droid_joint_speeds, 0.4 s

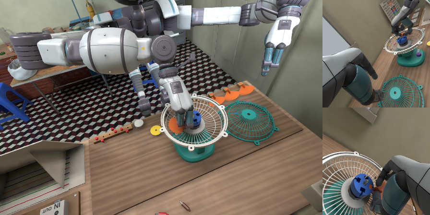R joints 150 32 -105 105 65 -79 83, 819 -45 986, 10 -7 -99, 99 -12 11, 7, tips 25 39 133, 27 76 135, 9 55 85. L joints 117 64 -54 99 99 -71 -11, 778 320 1061, 12 -12 -98, -69 70 -17, 19, tips 21 -31 153, 22 -86 155, 9 -54 93. Torso joints 271. Base. Camera 1143 -180 1454, -67 14 -73, 35 93 -13

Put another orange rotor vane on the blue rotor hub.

[0.04, 0.00, 0.04, -0.03, 0.06, -0.03, -0.06, 0.97, 0.001, 0.003, 0.000, -0.002, -0.004, 0.000, 0.000, -0.003, 0.013, 0.00, 0.00, 0.00, 0.00, 0.00, 0.00, 0.00, 0.84, 0.000, 0.000, 0.000, 0.000, 0.000, 0.000, 0.000, 0.000, 0.000, 0.001, 0.000, 0.000, 0.000]
